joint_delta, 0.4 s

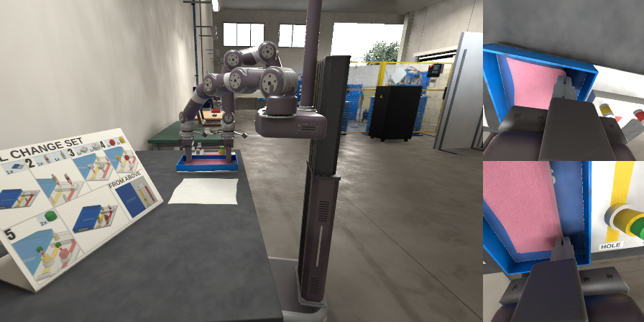R joints -6 23 67 91 -6 -1 -1, 312 -161 874, 0 0 -100, 23 -97 0, 3. L joints -34 86 -4 49 0 48 47, 518 -114 876, 1 0 -100, 24 -97 0, 3. Torso joints 833. Base. Camera 66 1038 1236, 14 -95 -29, -99 -15 1

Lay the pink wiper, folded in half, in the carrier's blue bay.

R515488516493497504489502 L493510495485501509506503 B500500500
